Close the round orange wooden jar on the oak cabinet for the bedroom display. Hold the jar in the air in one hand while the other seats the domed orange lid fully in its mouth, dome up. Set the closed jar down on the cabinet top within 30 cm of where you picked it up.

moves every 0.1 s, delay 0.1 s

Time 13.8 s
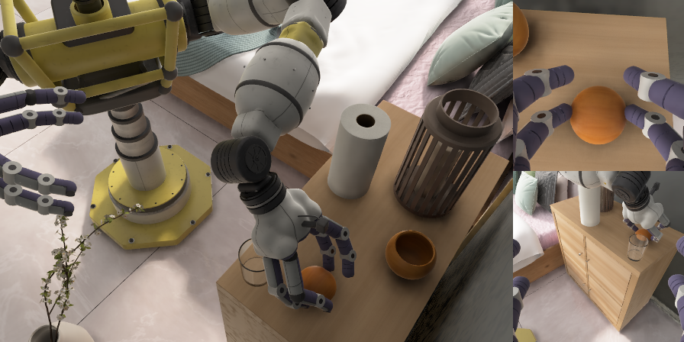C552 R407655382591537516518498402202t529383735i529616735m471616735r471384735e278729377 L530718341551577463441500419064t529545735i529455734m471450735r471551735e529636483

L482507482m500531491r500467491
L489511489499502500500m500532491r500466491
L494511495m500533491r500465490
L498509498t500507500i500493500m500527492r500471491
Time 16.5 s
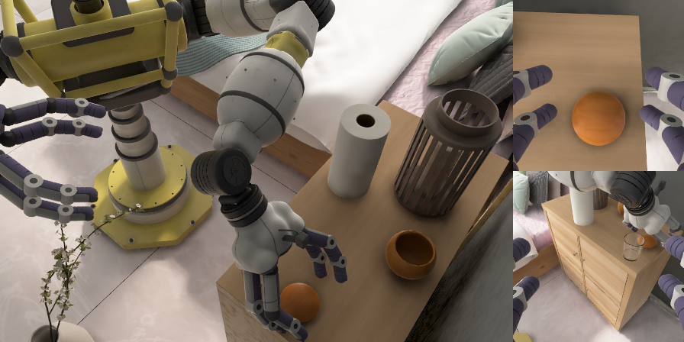C552 R420661377591541511512500401172t529399734i529597735m471597735r471403735e285729377 L524715334552575460439500421123t529574735i529426735m471426734r471575735e522636477

R548520486501509504500t500507500i500488500m500489500r500512500 L510469508498498496500
R548519486500510504500t500508500i500489500m500489500r500511500e528494499 L514471511497497495500e499482513
R549519485500511505500t500508500i500489500m500489500r500511500e531493499 L519473514497496494500
R549519485501511505500t500509500i500488500m500488500r500512500 L522477516497496494500
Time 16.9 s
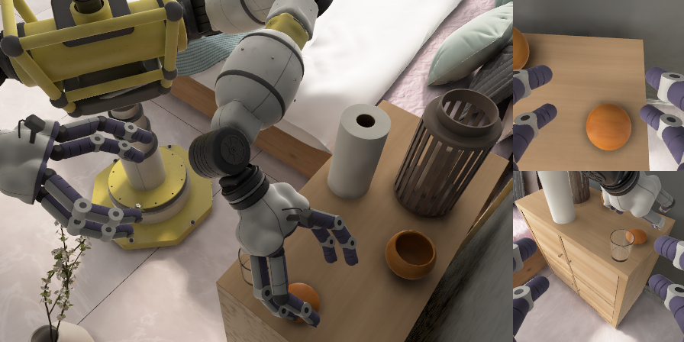C552 R438669371589546503502502400153t529407735i529585735m471586735r471415735e294726376 L529704338558571460442501418123t529574735i529426735m471426734r471575735e521631480

R549519485501512505500t500509500i500488500m500488500r500512500 L526483518496496494500
R549518486500512505500t500509500i500488500m500488500r500512500 L528487518496496494500
R549517486500512506500t500509500i500495500m500495500r500505500 L528491519497496493500e517501514
R550518485501513506500t500510500i500495500m500495500r500505500 L530495520497495493500e520505513
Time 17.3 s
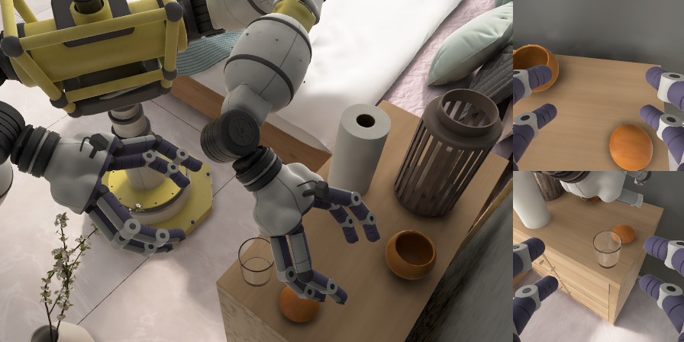C552 R459677364583554491486504401128t529418735i529571735m471572735r471429735e308720376 L540696345566563459447501415123t529574735i529426735m471426734r471574735e525626488

R549519485501513506500t500510500i500497500m500496500r500503500 L531501521497495493500e517503513
R549519485501514506500t500510500r500503500 L530501520496495493500e519508512
R549520484500514506500t500504500i500490499m500490499r500510499 L531504520497495493500e523514511
R549521483500514506500t500503500i500499500m500499500r500501500 L532508519497495493500e521514510
